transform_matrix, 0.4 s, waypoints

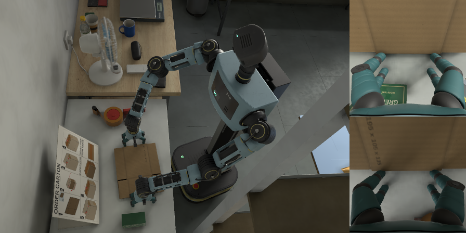R 511 -129 13, 0 0 -100, 98 -20 0, 88, tips 18 -53 131, 19 52 131, -19 52 131, -19 -52 131. L 576 201 13, 0 0 -100, -98 20 0, 88, tips 18 52 131, 19 -52 131, -19 -52 131, -19 52 131. Base. Camera 718 558 1489, -28 -44 -85, -91 39 10
right matrix: 0.198 0.980 0.000 0.511 0.980 -0.198 -0.001 -0.129 -0.001 0.000 -1.000 0.013; gripper: 0.088; thumb: 0.018 -0.053 0.131; index: 0.019 0.052 0.131; middle: -0.019 0.052 0.131; ring: -0.019 -0.052 0.131
left matrix: -0.199 -0.980 0.000 0.576 -0.980 0.199 0.002 0.201 -0.002 0.000 -1.000 0.013; gripper: 0.088; thumb: 0.018 0.052 0.131; index: 0.019 -0.052 0.131; middle: -0.019 -0.052 0.131; ring: -0.019 0.052 0.131
base: 0.000 0.000 0.000

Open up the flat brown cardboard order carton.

right matrix: 0.188 0.979 0.081 0.512 0.982 -0.189 -0.006 -0.129 0.009 0.081 -0.997 0.036; thumb: 0.019 -0.051 0.131; index: 0.019 0.053 0.131
left matrix: -0.191 -0.979 0.072 0.575 -0.981 0.189 -0.032 0.199 0.018 -0.077 -0.997 0.037; thumb: 0.019 0.051 0.131; index: 0.019 -0.053 0.132; middle: -0.019 -0.053 0.132; ring: -0.019 0.053 0.131
